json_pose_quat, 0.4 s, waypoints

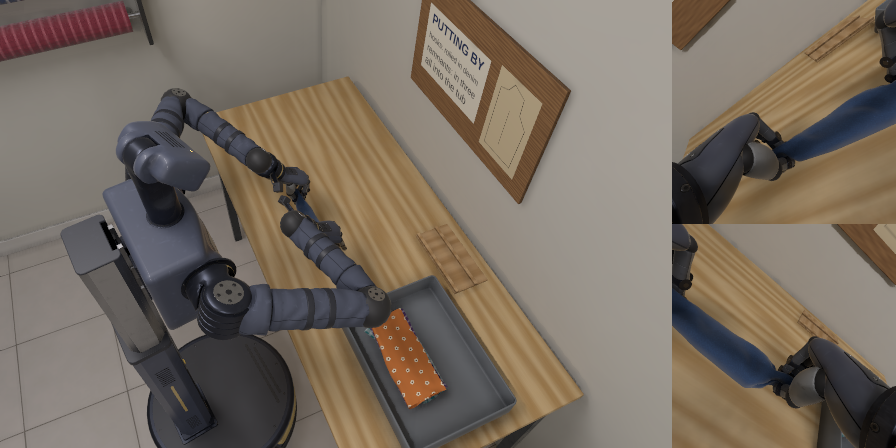R 443 -16 120, 0 5 -100, 100 -6 0, 1, tips 15 34 125, 21 50 126, 1 50 126, -12 47 122, -28 88 110. L 465 177 119, -1 -6 -100, -99 14 0, 0, tips 15 -37 125, 21 -52 126, 6 -50 126, -12 -47 122, -27 -48 109. Base. Camera -35 -799 1414, 33 51 -79, 84 -54 1
{"right": {"position": [0.443, -0.016, 0.120], "rotation": [0.018, -0.728, -0.685, -0.020], "gripper": 0.001, "thumb": [0.015, 0.034, 0.125], "index": [0.021, 0.050, 0.126], "middle": [0.001, 0.050, 0.126], "ring": [-0.012, 0.047, 0.122], "little": [-0.028, 0.088, 0.110]}, "left": {"position": [0.465, 0.177, 0.119], "rotation": [0.024, 0.656, -0.754, 0.021], "gripper": 0.000, "thumb": [0.015, -0.037, 0.125], "index": [0.021, -0.052, 0.126], "middle": [0.006, -0.050, 0.126], "ring": [-0.012, -0.047, 0.122], "little": [-0.027, -0.048, 0.109]}, "base": [0.000, 0.000, 0.000]}

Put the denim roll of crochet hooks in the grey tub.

{"right": {"position": [0.467, -0.023, 0.130], "rotation": [0.019, -0.718, -0.696, -0.020], "gripper": 0.000, "thumb": [0.020, 0.071, 0.107], "index": [0.019, 0.029, 0.114], "middle": [0.004, 0.039, 0.120], "ring": [-0.012, 0.048, 0.122], "little": [-0.028, 0.089, 0.110]}, "left": {"position": [0.481, 0.170, 0.131], "rotation": [0.020, 0.669, -0.743, 0.021], "thumb": [0.020, -0.075, 0.106], "index": [0.019, -0.030, 0.116], "middle": [0.005, -0.039, 0.120], "little": [-0.027, -0.049, 0.109]}}
